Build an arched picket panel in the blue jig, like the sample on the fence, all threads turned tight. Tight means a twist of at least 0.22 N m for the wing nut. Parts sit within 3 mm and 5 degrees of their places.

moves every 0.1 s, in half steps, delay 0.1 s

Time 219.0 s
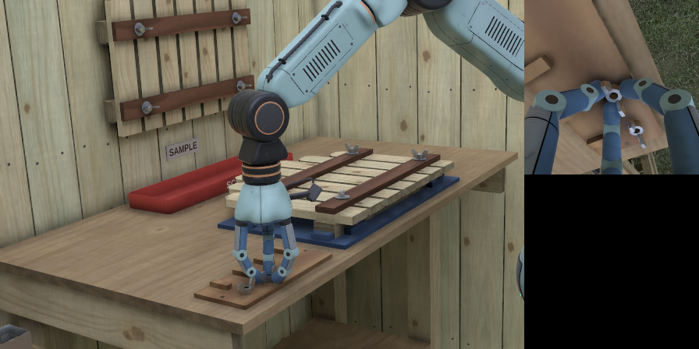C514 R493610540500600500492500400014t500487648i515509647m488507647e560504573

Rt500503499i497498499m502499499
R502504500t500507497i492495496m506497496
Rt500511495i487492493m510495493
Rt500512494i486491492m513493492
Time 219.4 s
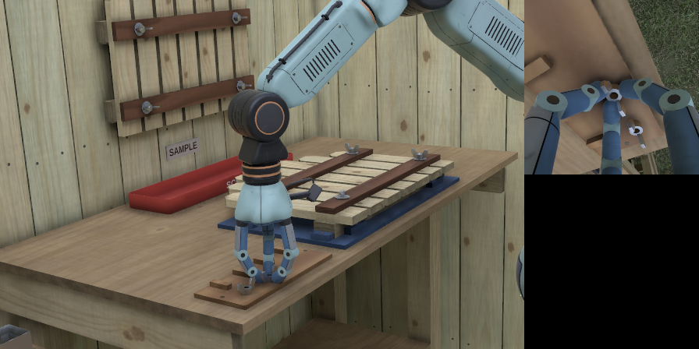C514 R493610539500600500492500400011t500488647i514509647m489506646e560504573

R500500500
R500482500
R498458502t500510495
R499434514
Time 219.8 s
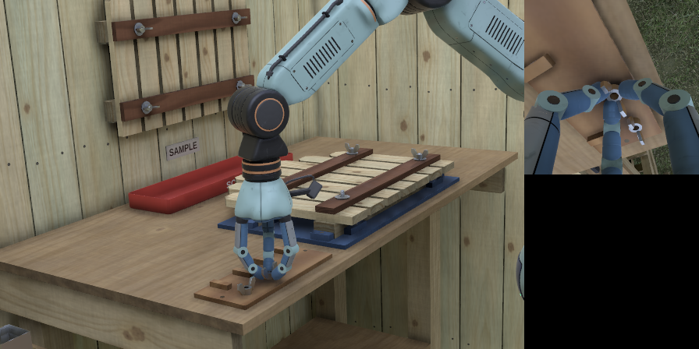C514 R493606540500600500492500400010t500488647i514509647m490506646e561502574

R498420532
R499422566
R499434596
R499458616500500498500
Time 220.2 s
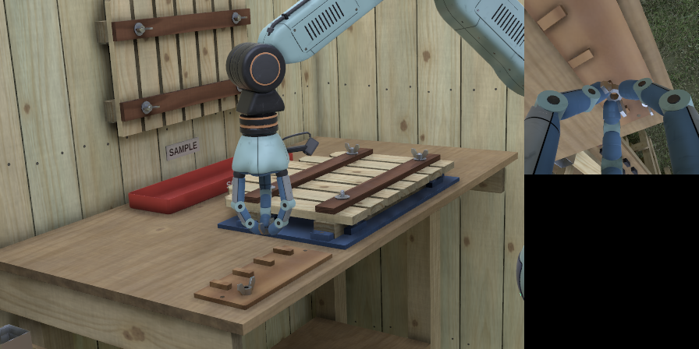C514 R493590553499600500492500400010t500488647i514509647m490506646e568494582

R499480626
R500494628
R500498630500500500500
R500500630
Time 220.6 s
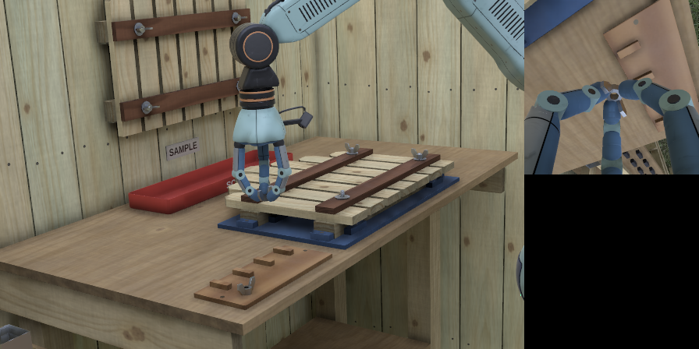C514 R493587582500600499492499400010t500488647i514509647m490506646e571491593

R500500630
R499500626
R499500626
R499500616
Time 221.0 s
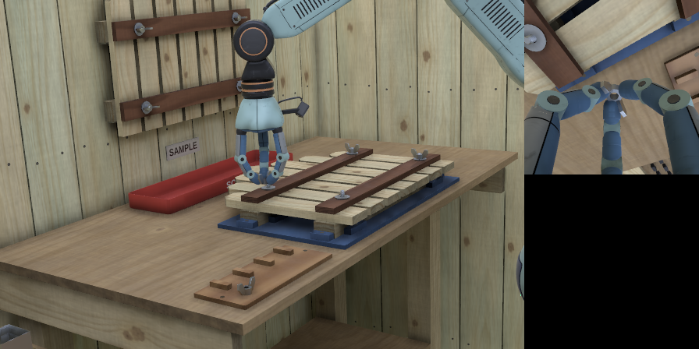C514 R493587610500600499492499400010t500488647i514509647m490506646e572491604

R499504596
R499514566
R501524538
R501518516
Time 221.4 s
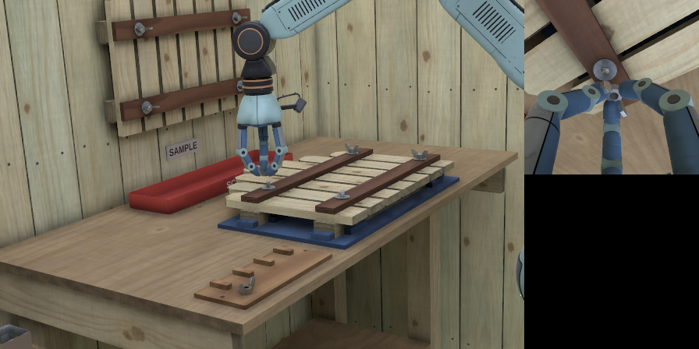C514 R492590626500600499492499400010t500488647i514509647m490506646e570494609

R500506504m511494494
hold
hold
R502500500
R504500504502500498500
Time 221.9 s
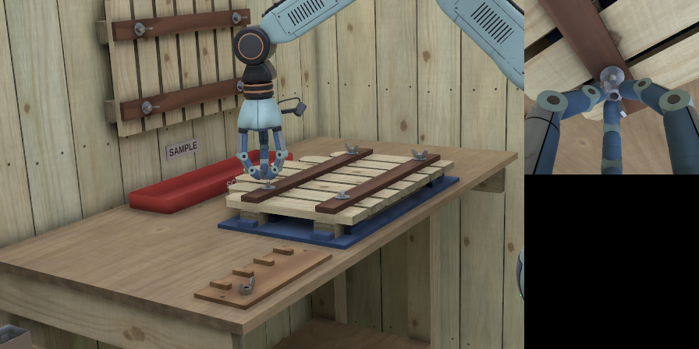C514 R493591627500600500492500400010t500488647i514509647m490506646e570494609

R506502506504500498500
R504506504502500498500
R502506502
R502506502
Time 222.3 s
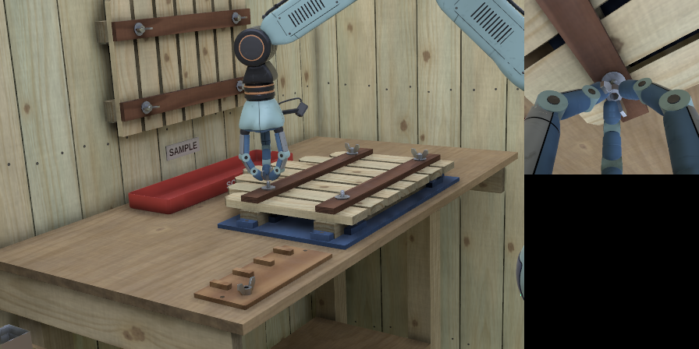C514 R494592628502600501492501400010t500488647i514509647m490506646e569494610

R502506500
R502504500
R502506500500506500500
R500506500500514500500
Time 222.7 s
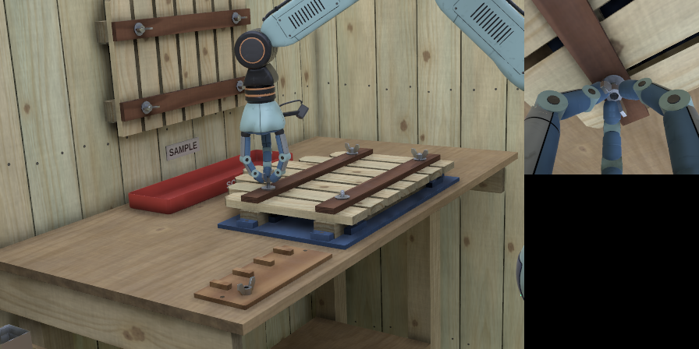C514 R494593628502600501490501401010t500488647i514509647m490506646e569495610

R498506500500522500500
R500506500500528500500
R500506500500528500500
R500504502500524498500
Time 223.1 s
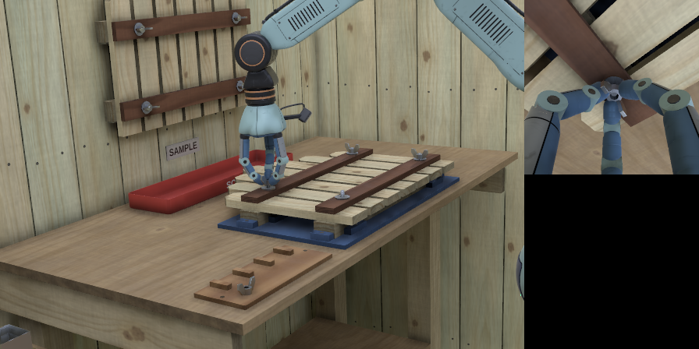C514 R494594628502600501472501404010t500488647i514508647m490506646e569495610

R500502502500516498500
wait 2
Rt501507497i490493495m508495496
Rt500503499i496497499m503498499
R502502500t500499500i501500500m499501500
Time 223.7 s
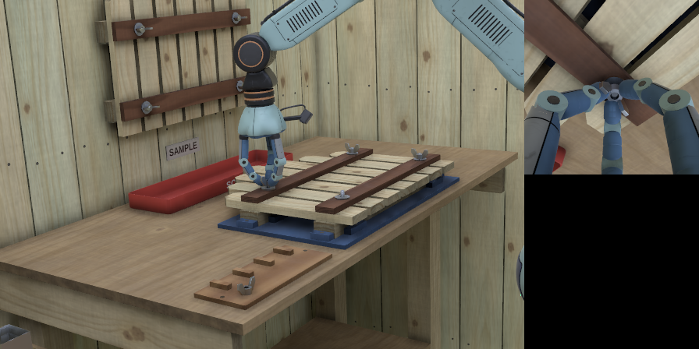C514 R494594628503600501465502406011t500488647i514509647m490507646e568496610

Rt500497500i502502500m497501500
Rt500495500i504502500m496502500
Rt500483500i513507499m486507500
Rt500481499i510506499
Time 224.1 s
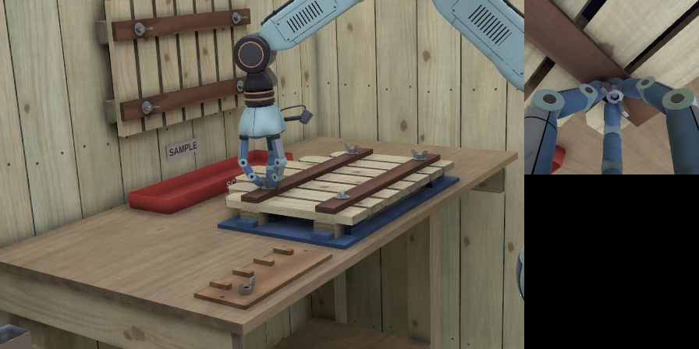C514 R494595628503600501465502406023t500482647i519512647m485510646e568496610

Rt500486499i505503499m491504500
Rt500497500
Rt500502500i499499500
hold
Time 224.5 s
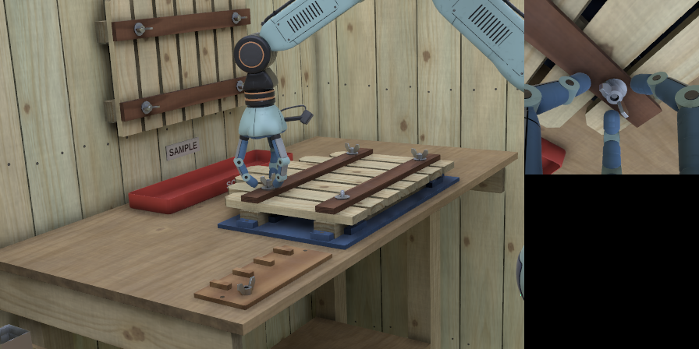C514 R494595628503600501465502406042t500470646i525515646m476514647e568496610

Rt500502500
R498500498500502502500t500498500i502501500m497502500
R497494490500502504500
R501488480498500504500
R512490469
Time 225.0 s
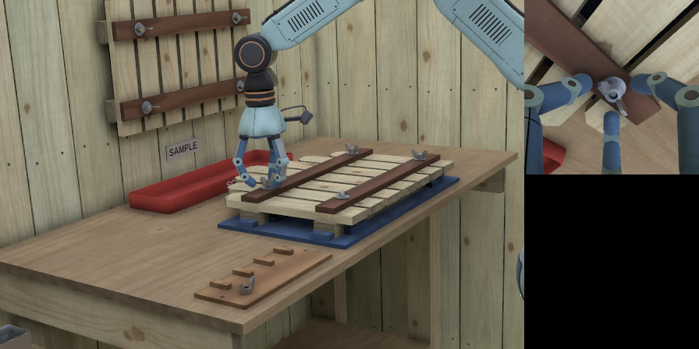C514 R494594626501600501464501407045t500469646i526515646m474515647e570494609

R521496460
R507498453t500502500
R484500453500500500500t500503500
R464502471t500504500
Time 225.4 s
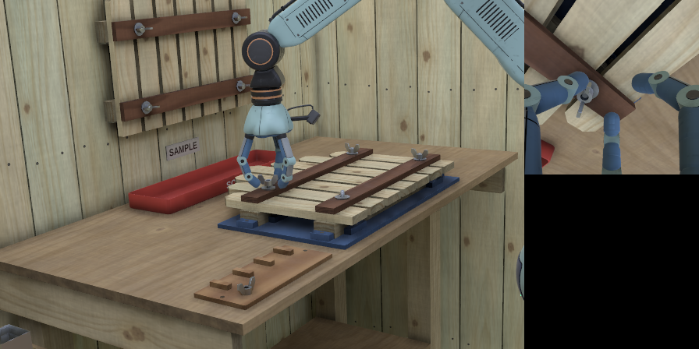C514 R495593618500600500465500406048t500465647i526515646m473516647e571492606

R452500496t500506499
R457502521t500506499
R473502542t500504499
R500502550
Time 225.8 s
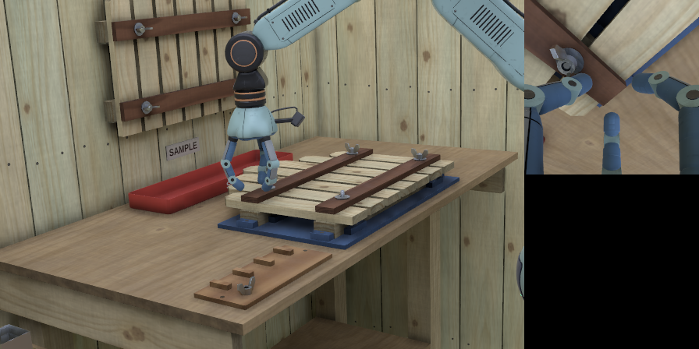C514 R487593618500600500464500407043t500473646i526515646m473516647e565498607

R525500542t500498500
R544500521t500496501
R550500494t500494501
R536500469
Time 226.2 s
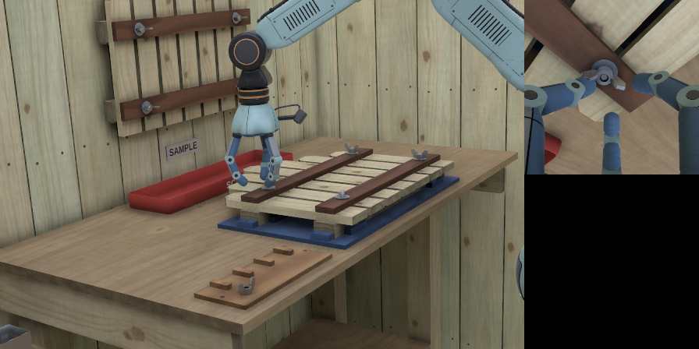C514 R493593625500600500465500406043t500473646i526515646m473516647e570493609

R517500455t500496501
R489502455
R465502464
R453502489t500503500
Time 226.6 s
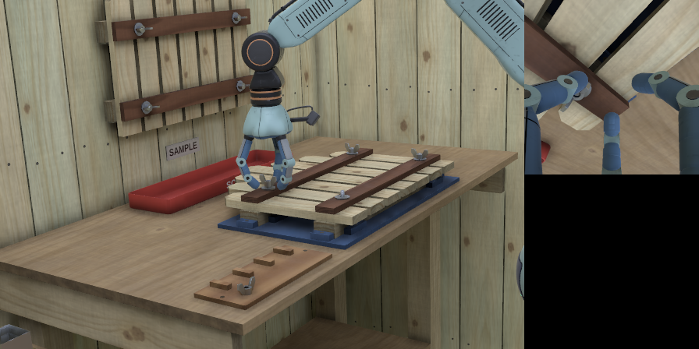C514 R494593616500600500465500406049t500464647i526515646m473516647e570493605

R453502516t500505499
R469500538t500505499
R492500551
R521500545
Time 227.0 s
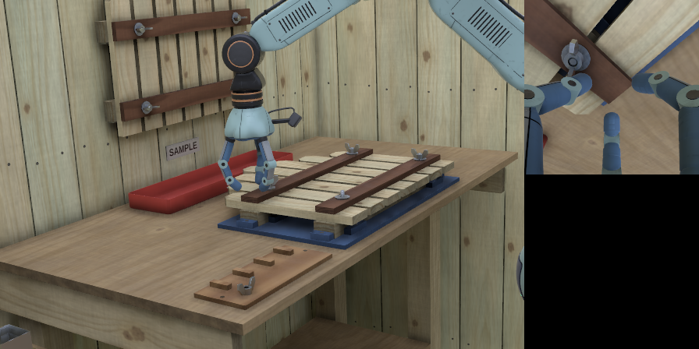C514 R487593620501600500464500407044t500472646i526515646m473516647e565498608

R540502527
R546500499t500497501
R540500475t500496501
R519500458
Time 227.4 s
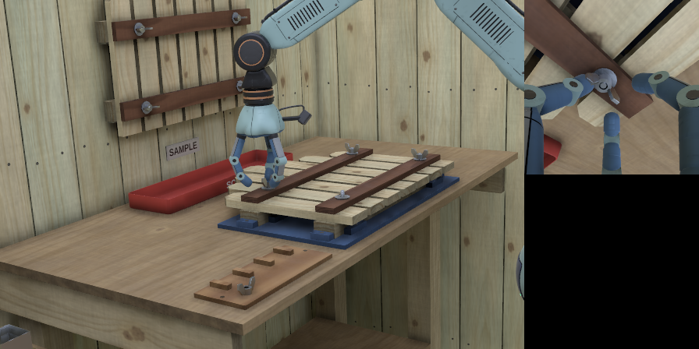C514 R494594624500600500465500406045t500470647i526515646m473516647e571492608

R496500450t500499500
R471500462
R455502483t500503499
R453502512t500505499
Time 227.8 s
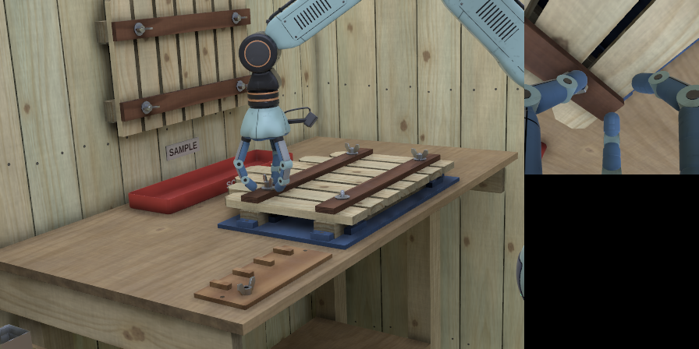C514 R493594615500600500465500406049t500464648i526515646m473516647e568495605

R462500535t500505499
R487500547t500503499
R516502547
R536502531t500498501
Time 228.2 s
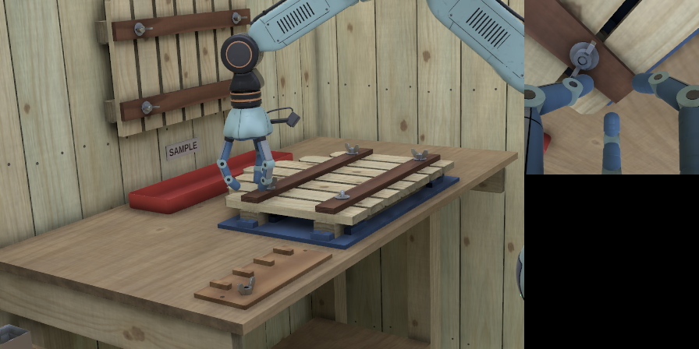C514 R487594622500600500464500407043t500473645i526515646m473516647e566497609

R549500506t500496502
R543500481t500495502
R527500460t500496501
R498500452t500498500
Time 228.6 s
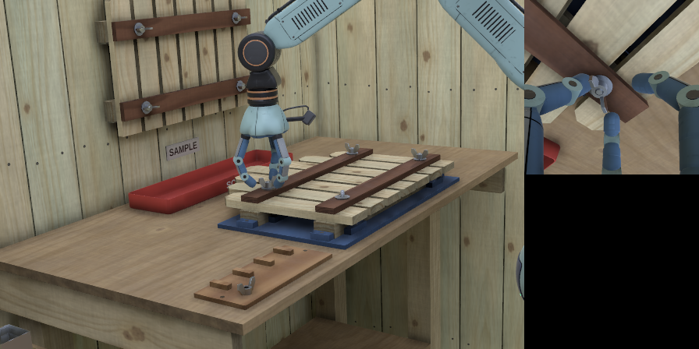C514 R496594622500600500465500406046t500468647i526515646m473516647e572492607

R473500458
R456502481t500503499
R452502504t500505499
R460502531t500505499
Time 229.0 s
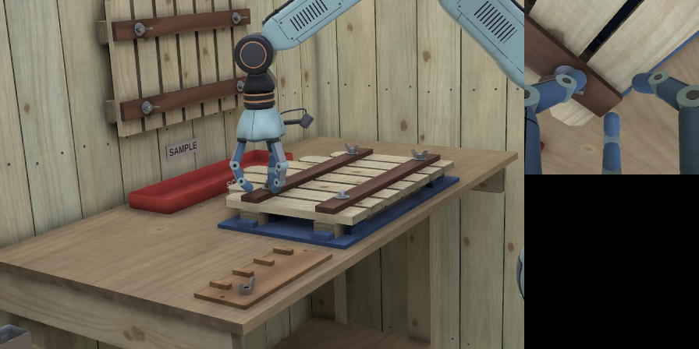C514 R490594615500600500464500407048t500466647i526515646m473516647e567496606

R481502548
R511502543
R530500532
R525500516t500496501
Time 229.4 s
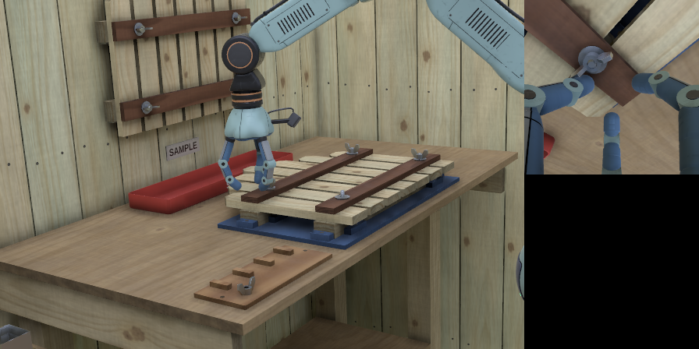C514 R489594623500600500465500406043t500472646i526515646m473516647e567496609

hold
Rt500496501
hold
R502500500500504500500t500497501
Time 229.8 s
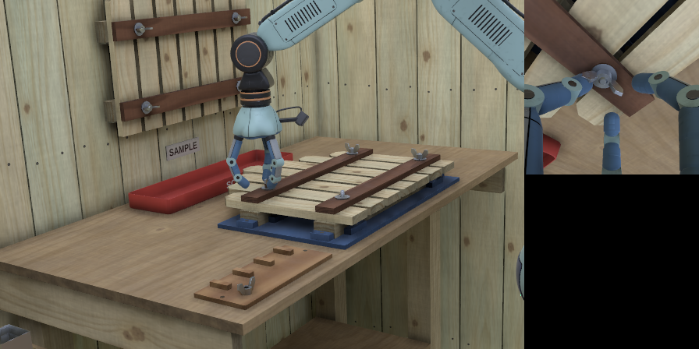C514 R491594625500600500465500406045t500470646i526515646m473516647e568496609

R500500502500516500500t500497501
R496500504500534500500
R494500506500552500500
R497500508500566500500
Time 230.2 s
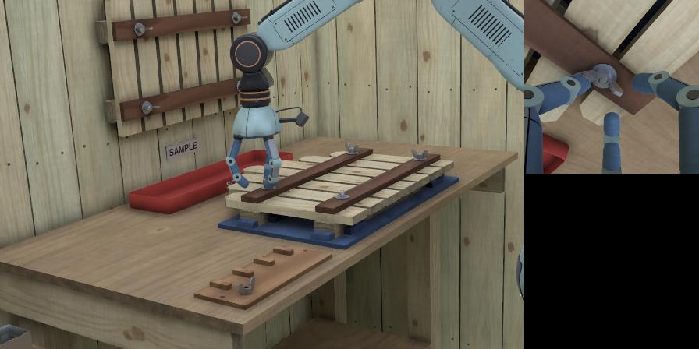C514 R490594625500600500448500414046t500469647i526515646m473516647e567496609

R499500510500574500500
R499500510500574500500
R501500510500572500500
R503500510500572500500t500499500
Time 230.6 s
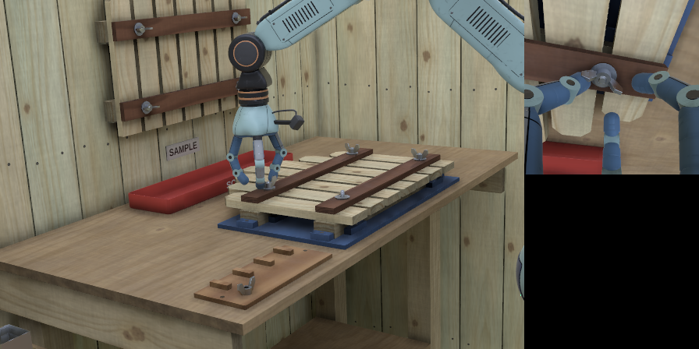C514 R490594628500600500411500454046t500468647i526515646m473516647e567497610

R503500510502574500500
R505500510502574500500
R507500508500574500500
R508500505500576500500
